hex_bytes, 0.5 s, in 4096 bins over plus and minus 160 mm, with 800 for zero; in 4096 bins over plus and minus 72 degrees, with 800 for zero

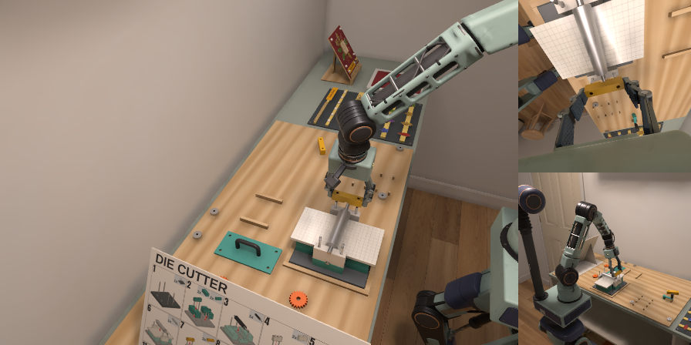R 206 680 686, 11 97 24, -91 0 42, 79. Base. Camera 1657, -3 65 76, 100 4 0

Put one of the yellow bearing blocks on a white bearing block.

8328018C1800800800801800800800
